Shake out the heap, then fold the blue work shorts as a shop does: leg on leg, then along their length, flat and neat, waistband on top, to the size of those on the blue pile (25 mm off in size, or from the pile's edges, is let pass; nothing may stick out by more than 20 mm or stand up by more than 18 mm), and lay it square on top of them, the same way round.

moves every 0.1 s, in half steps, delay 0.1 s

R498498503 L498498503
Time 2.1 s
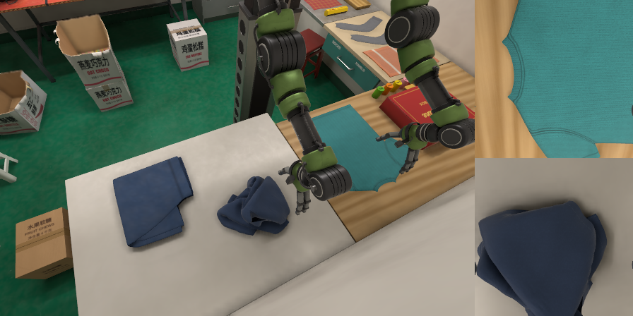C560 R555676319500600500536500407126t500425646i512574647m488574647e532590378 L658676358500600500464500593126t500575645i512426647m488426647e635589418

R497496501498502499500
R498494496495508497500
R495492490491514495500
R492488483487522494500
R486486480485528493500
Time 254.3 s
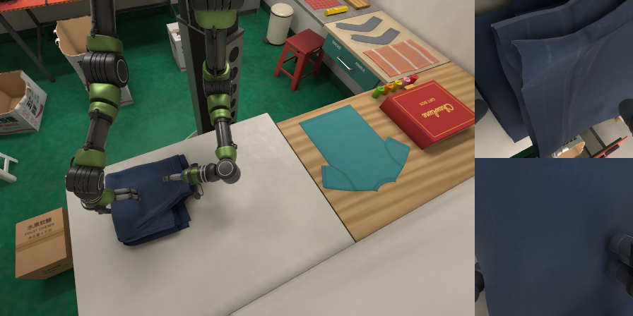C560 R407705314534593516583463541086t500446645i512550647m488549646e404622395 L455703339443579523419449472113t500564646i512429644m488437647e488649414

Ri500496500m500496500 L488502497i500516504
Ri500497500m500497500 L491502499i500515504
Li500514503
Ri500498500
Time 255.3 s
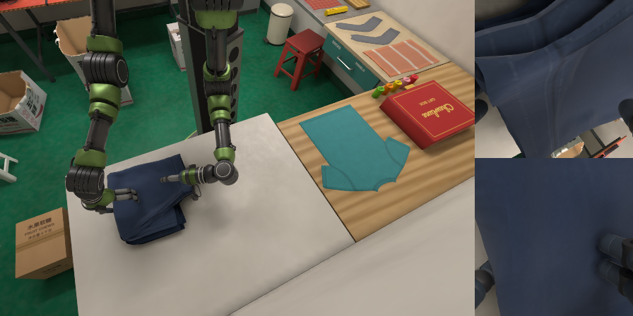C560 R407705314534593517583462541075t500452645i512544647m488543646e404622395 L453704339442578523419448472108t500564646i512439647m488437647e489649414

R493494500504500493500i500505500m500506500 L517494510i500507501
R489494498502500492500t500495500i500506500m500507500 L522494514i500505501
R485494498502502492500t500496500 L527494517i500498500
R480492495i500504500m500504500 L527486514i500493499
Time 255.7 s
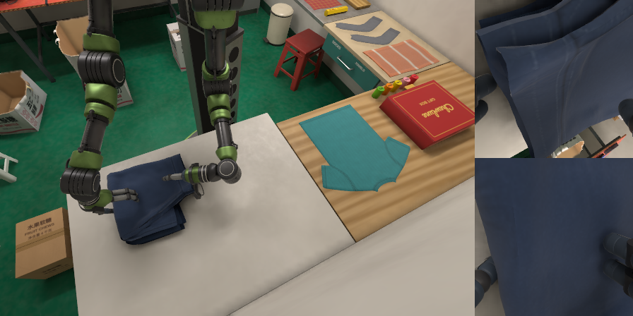C560 R406704313538591518581458540085t500448645i512550647m488550647e403619392 L456703341441578523420447473105t500564646i512445648m488437647e487648415

R475492494500500500500 L522474506500498496500i500492499
R472492492t500498500i500502500m500502500 L516460500500498493500i500494499
R472490492498500503500 L512452496499498490500i500497499
R473484498496500507500t500499500 L507450492497498489500i500499499
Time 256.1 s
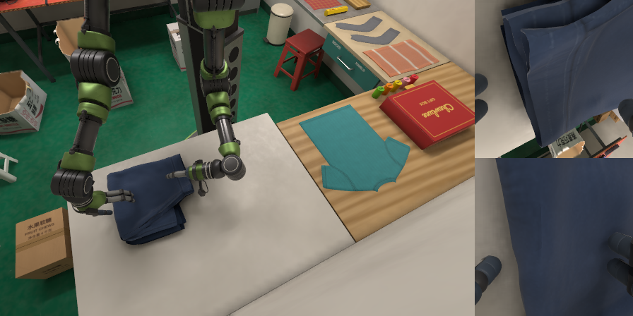C560 R402703311538591518581458540089t500446646i512552647m488552647e401616389 L460698341443579522418450472109t500564646i512437647m488437647e486648417

R479474508495500511500 L501452487497498489500
R485462517493500515500 L494458482497498489500t500499500i500501500m500502500
R490456524492500516500 L488468477495496490500t500494501i500504501m500506501
R492454525492500516500 L482474472495496490500t500499500i500502500m500502500
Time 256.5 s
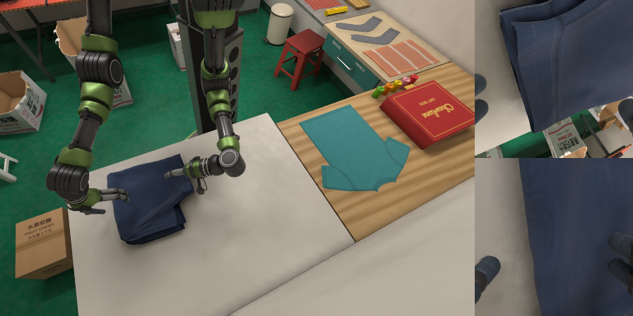C560 R398698313531594515584465541089t500446646i512552647m488552647e401624396 L460691338449583520416455471107t500562646i512438647m488439647e487648417

R492454528492500516500 L481478470494496491500t500492501i500507501m500506501
R495458532490502517500 L479478469494498491500t500500499i500501500m500501500
R497464543489504519500 L479478469492498490500t500494501i500504501m500505501
R500470554487506518500 L479476469492498490500t500502500i500500499m500500499
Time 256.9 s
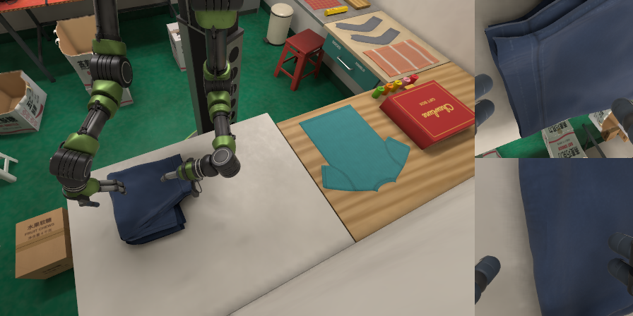C560 R397691317521597509588477542089t500446646i512552647m488553647e404632406 L456688332453587516414459472099t500558646i512442647m488443647e489649414

R501472559486508519500 L480476471492496490500t500497500i500503500m500503500
R503472560486508519500 L474478473494496491500t500501499i500499499m500499499
R503472560486508519500 L462482474494498491500t500495500i500503501m500503501
R503472560486508519500 L449486476495500492500t500502500i500501500m500501500
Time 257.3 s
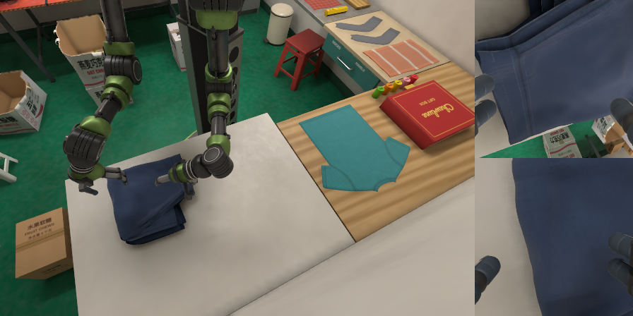C560 R397687327511599500591490539089t500446646i512552647m488553647e406640420 L452684327458590512412462471095t500556646i512444647m488444647e492649411

R503472560486508519500 L438488479494500494500t500501500i500500499m500499500
R503474560486508519500 L433488480496500495500t500500499i500500499m500500499
R505476564486508519500 L430488481496500495500t500494500i500503500m500503500
R513482571488508520500 L430488481496500495500t500501500i500501500m500501500
